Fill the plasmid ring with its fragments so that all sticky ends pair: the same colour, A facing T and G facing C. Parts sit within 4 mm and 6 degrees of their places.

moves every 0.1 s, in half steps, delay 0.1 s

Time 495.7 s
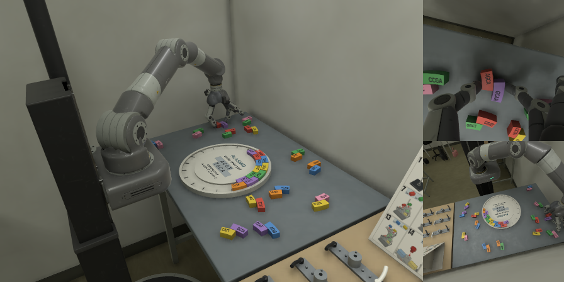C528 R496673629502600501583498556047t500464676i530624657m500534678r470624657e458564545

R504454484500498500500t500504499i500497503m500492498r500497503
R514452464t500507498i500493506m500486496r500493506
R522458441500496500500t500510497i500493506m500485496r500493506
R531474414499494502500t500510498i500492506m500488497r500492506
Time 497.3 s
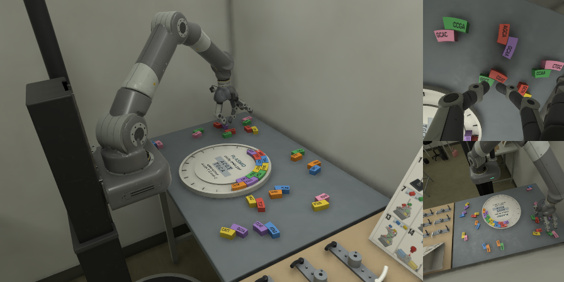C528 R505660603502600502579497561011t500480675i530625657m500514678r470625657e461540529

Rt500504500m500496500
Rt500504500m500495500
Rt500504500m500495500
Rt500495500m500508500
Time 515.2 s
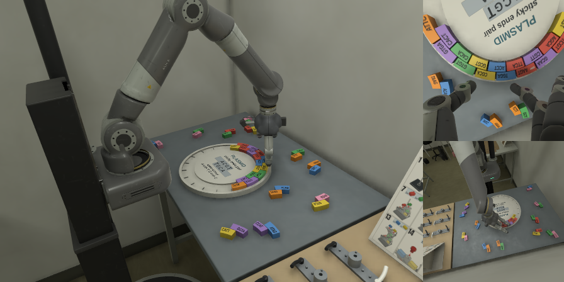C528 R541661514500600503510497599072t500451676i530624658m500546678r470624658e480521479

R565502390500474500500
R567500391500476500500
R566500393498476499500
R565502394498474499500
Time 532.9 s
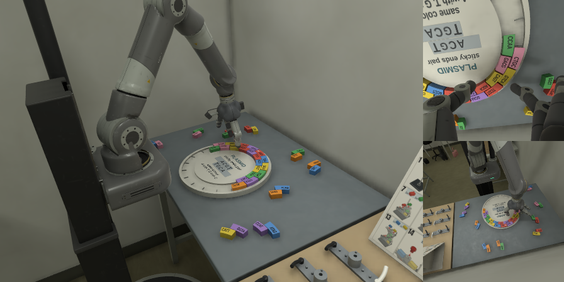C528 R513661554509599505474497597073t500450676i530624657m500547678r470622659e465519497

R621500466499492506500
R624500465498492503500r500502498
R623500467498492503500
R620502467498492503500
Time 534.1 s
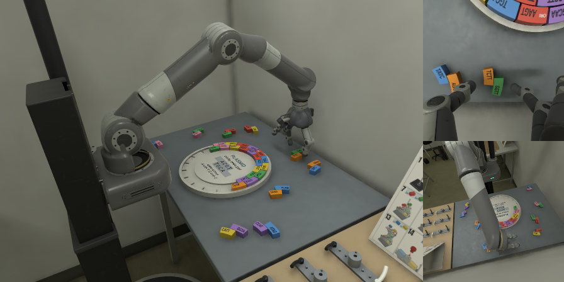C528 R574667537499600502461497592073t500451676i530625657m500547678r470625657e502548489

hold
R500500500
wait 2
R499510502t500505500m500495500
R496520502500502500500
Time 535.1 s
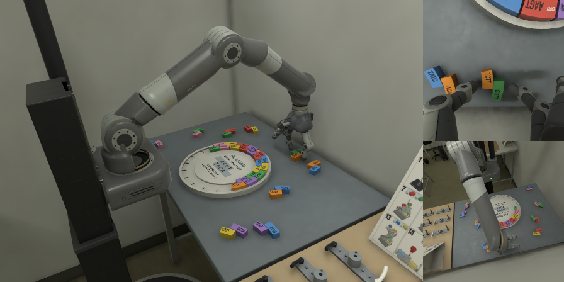C528 R573672538499600502461497592063t500455676i530625657m500542678r470625657e504552490

Rt500505500m500495500
Rt500505500m500495500
Rt500505500m500495500
R500498500t500505500m500495500
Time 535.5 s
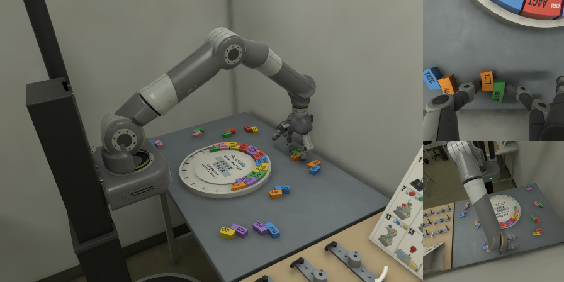C528 R573674538499600502461497592053t500461676i530625657m500536678r470625657e504552490

R500490500t500505500m500495500
R497480501t500501500m500499500
R495464501t500503499i500498502m500494498r500498502
R486454504t500506498i500493506m500489497r500493506
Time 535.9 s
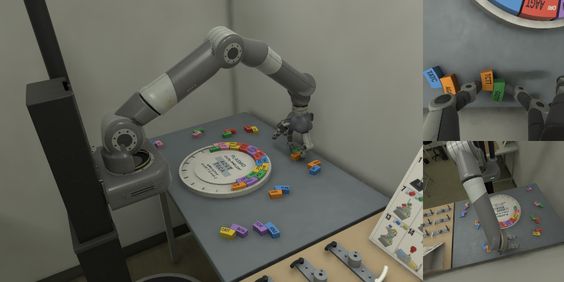C528 R573672538499600502461497592046t500464676i530625657m500534678r470625657e503551490

R464452507500498500500t500509498m500485496
R437460513t500509498i500492506r500493506
R409474517500496500500t500510498i500492506m500486497r500492506
R391488521i500492506r500492506
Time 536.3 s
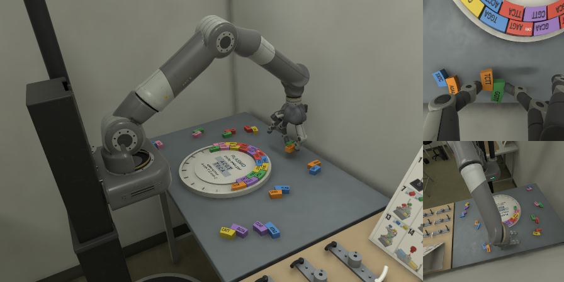C528 R565662540499600503460497592044t500464676i530618662m500532677r470619662e497541489

R383496523499496502500i500492505r500492506
R380498524499494502500i500492505r500492505
R379498526i500492505m500485496r500492505
R379498523500496500500i500492505r500495503
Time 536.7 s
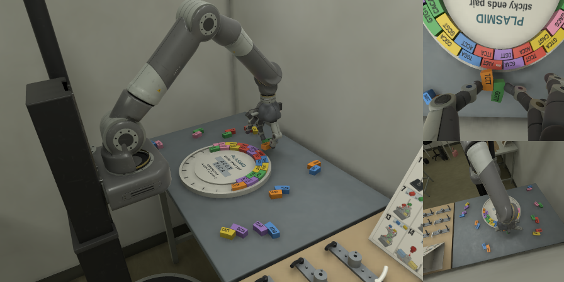C528 R540661545499600503457497590044t500465676i530608669m500532678r470610669e485529490

R378500525499494502500i500492505r500495503
R378500525499494502500
R380500524
R380500524501496503500
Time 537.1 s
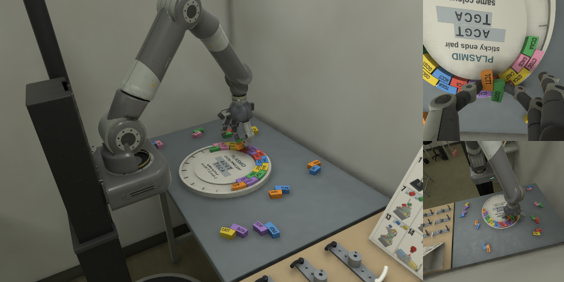C528 R514661550499600502454498589044t500465676i530600675m500532678r470603673e473521492

R386502522501494503500
R397504519
R418506515500496500500
R438508511
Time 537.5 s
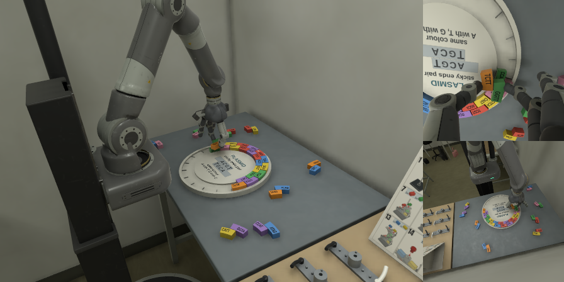C528 R489661555499600503451497587044t500465676i530598675m500532678r470602674e463517495

R461510508e485500514
R481508505e493500512
R492504502e499502506
hold
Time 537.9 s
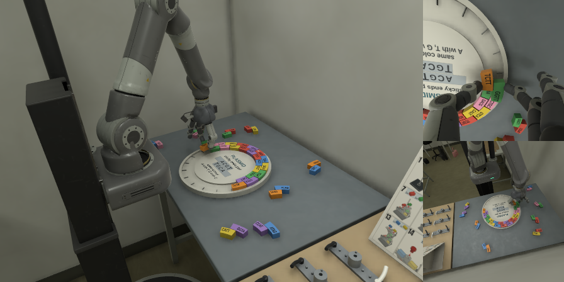C528 R479663557499600502450498587044t500465676i530598675m500532678r470602674e459516498

hold
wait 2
R499502502
R499508502
R499516502
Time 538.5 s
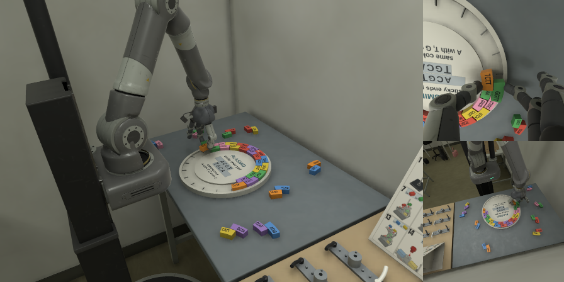C528 R479663557499600503450497587044t500465676i530598675m500532678r470602674e459516498

R500522500
R500524500
R501520498
R501512498
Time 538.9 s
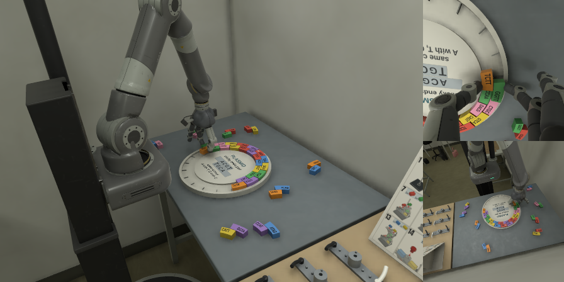C528 R478668557499600502450497587044t500465676i530598675m500532678r470602674e461518501

R500504500
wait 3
R500502500t500505499m500492498
Rt500499500m500499500
Rt500498500m500501500
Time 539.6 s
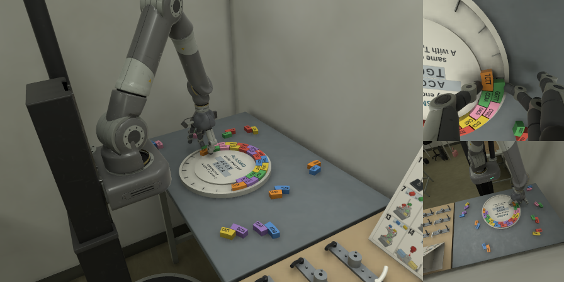C528 R478669557499600502450497587044t500465676i530598675m500532678r470602674e461519502

Rt500497500m500503500
Rt500496500m500503500
R501498498t500491500i500507496m500508500r500506496
R498492499t500484500i500515491m500512500r500513491
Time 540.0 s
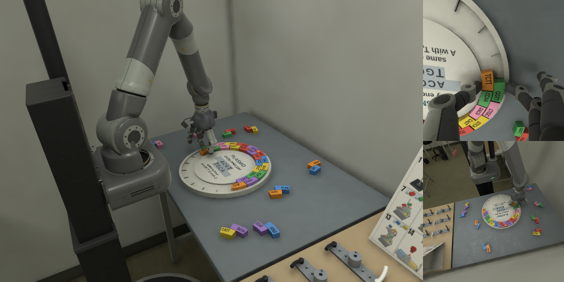C528 R478669557499600502450498587049t500463675i530598675m500535678r470602674e461519502

R500486500t500488500i500520487m500510500r500518488
R505476499t500493500i500518487r500515489
R515470495t500499500r500511491
R535470483499498502500i500507494r500506495
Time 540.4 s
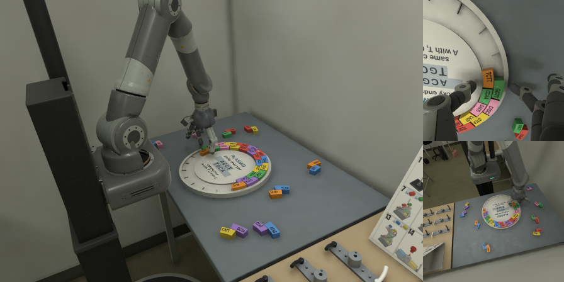C528 R479666557499600503450497587072t500451675i530616664m500546678r470618663e460517500

R559472474i500504496r500504496
R587482465500498500500i500503497
R605492457500498500500r500501499
R613500452500498500500
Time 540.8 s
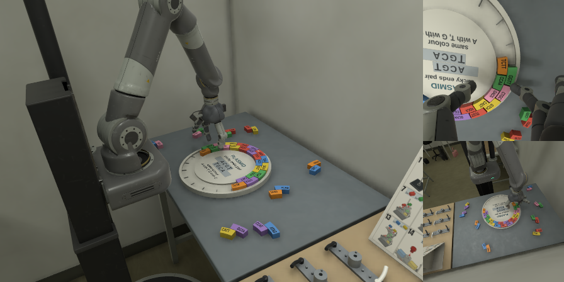C528 R491661552499600503449497586072t500451675i530623658m500546678r470623658e463516493

R616502451500498500500
R616500451500498500500
R617500449498498499500
R617500449499496497500
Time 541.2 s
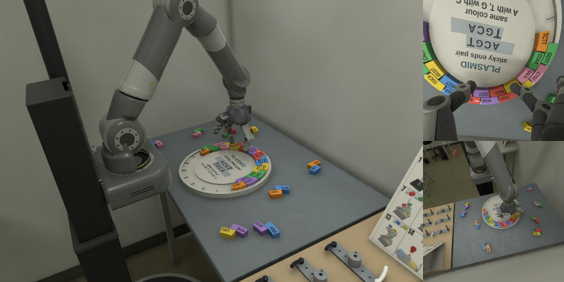C528 R516660541498600503447497585072t500451675i530624657m500546678r470625657e474520487

R617500452
R616500451500498500500
R616500451500498500500
R616500451
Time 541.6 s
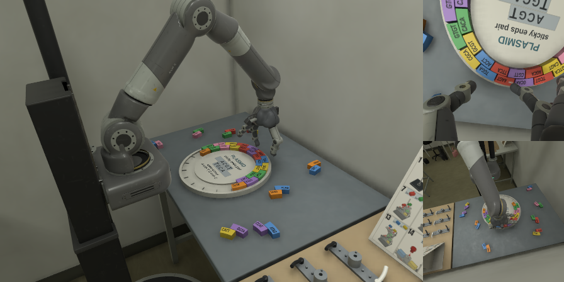C528 R542660530498600502445497584072t500451675i530624657m500546678r470625657e486527481

R616502451499498497500
R612508453499496497500
R604514456
R585520464
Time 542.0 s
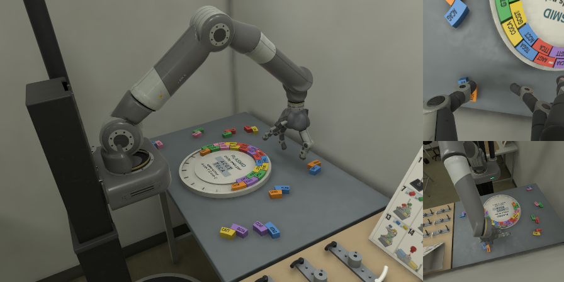C528 R568661519498600502443497582072t500451675i530624657m500546678r470625657e498537477

R567524471501498498500
R545524482
R525520489
R512512495
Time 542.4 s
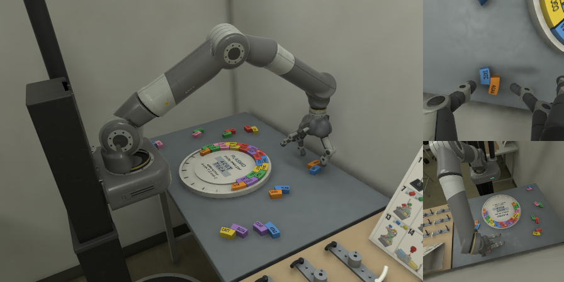C528 R583666513498600503442496582072t500451675i530624657m500546678r470625657e506549475

hold
hold
hold
hold
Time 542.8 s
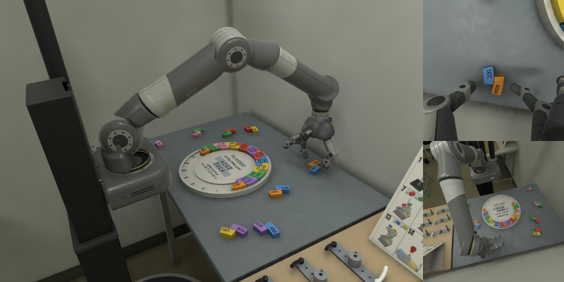C528 R585668512498600503442497582072t500451675i530624657m500546678r470625657e507550475

R497510501t500505500m500495500
R496520500
R496524500m500495500
R498524499t500505500m500495500
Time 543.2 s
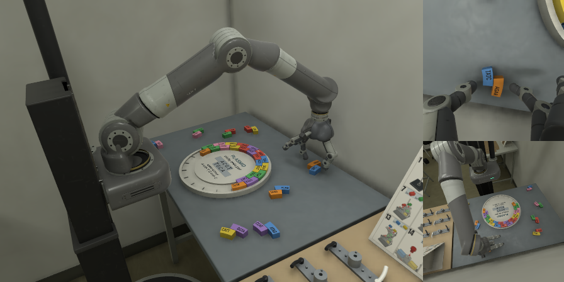C528 R584670512498600503442497582067t500454675i530624657m500544678r470625657e507551475

R498518499t500505500m500495500
R500510500m500495500
Rt500505500m500495500
Rt500505500m500495500
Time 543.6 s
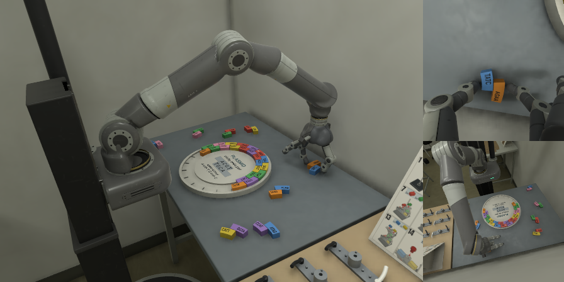C528 R584674512498600503442497582057t500458676i530624657m500538678r470625657e508553475

Rm500495500
R500498500t500505500m500495500
R500490500t500505500m500495500
R497480501t500501500m500498499
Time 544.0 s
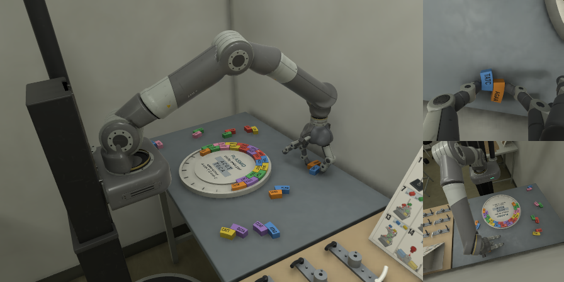C528 R584674512498600503442497582047t500463676i530624657m500533678r470625657e508553475

R495464501t500503499i500498502m500493498r500498502
R486454504t500507498i500494505m500487496r500493506
R465454510500498500500t500509498i500493506m500484496
R441460519500496500500i500492506m500486496r500492506
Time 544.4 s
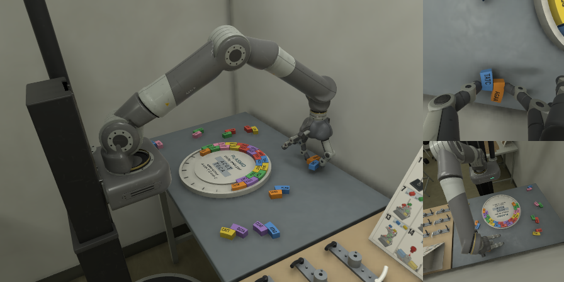C528 R582667513499600503442497582045t500464676i530623658m500532678r470623659e506548475

R417474529499494502500t500510498i500492506m500485496r500492506
R398486534499494502500i500492506r500492506
R390496536499494502500i500492505r500492505
R387498537500492500500i500492505r500492505
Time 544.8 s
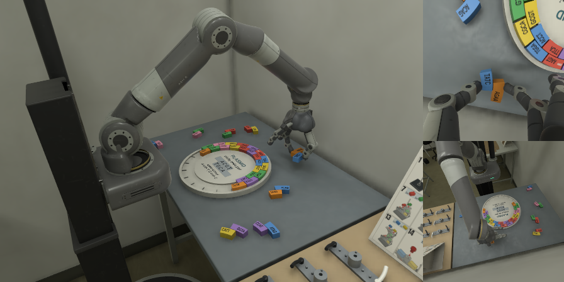C528 R565661518499600502439497579044t500464676i530613666m500531678r470613666e496535476

R384500537500492500500i500492505r500492505
R384498537499494502500i500492505r500492505
R385498536499494502500i500492505r500492505
R387500537501492503500i500492504r500493503
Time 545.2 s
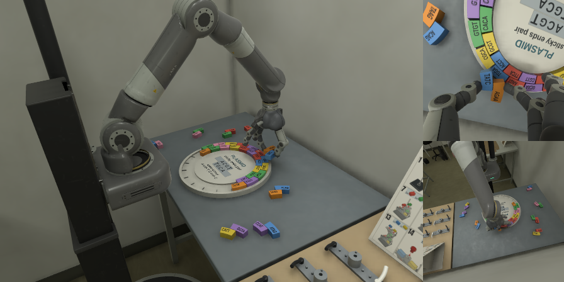C528 R540661526499600502435498576044t500464676i530604672m500531678r470604672e484525479

R386500538501492503500
R387500537499494502500
R387500537499494502500i500497501r500497501
R387498537502492501500
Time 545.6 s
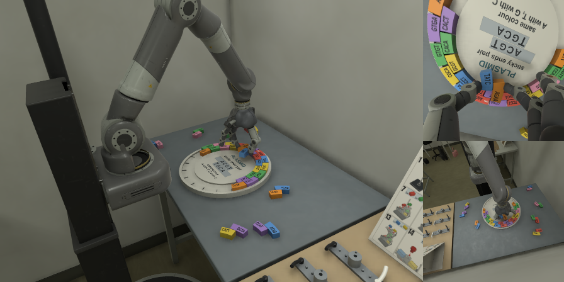C528 R515661534499600502431498572044t500464676i530596676m500531678r470597675e473518482

R387498537502492501500
R385500536499494502500
R392502535499494502500
R403504532499494502500
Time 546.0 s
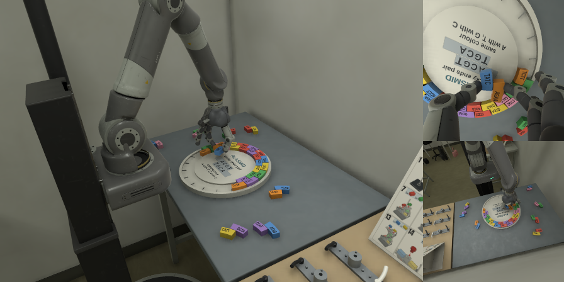C528 R489661542499600502427498569044t500464676i530594676m500531678r470595676e463514487

R422508524501494503500
R441510519
R464508511502498501500
R481506505
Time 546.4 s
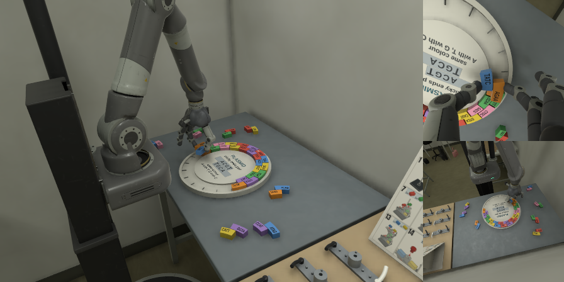C528 R472662548498600502425497566044t500464676i530594676m500531678r470595676e457513491

R492504502
hold
hold
hold
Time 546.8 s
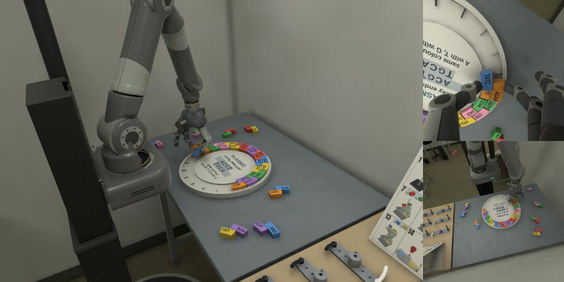C528 R469663549498600502425497566044t500464676i530594676m500531678r470595676e457513493

hold
R499504502
R501508503
R501516503
R500524500
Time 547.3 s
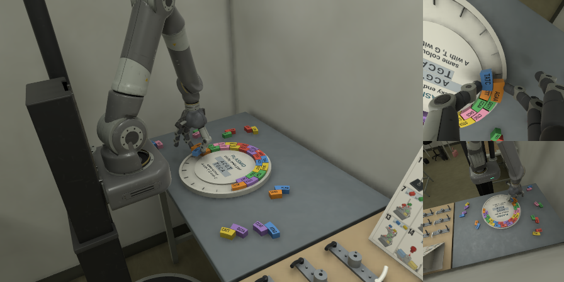C528 R469664549498600502425497566044t500464676i530594676m500531678r470595676e458514493

R500524500
R500520500
R500512500
R500506500
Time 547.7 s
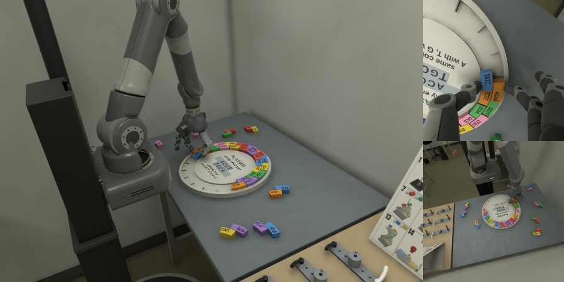C528 R469669550498600502425497566044t500464676i530594676m500531678r470595676e460516497

hold
hold
hold
R500504500t500505499m500493499
Rt500499500m500499500
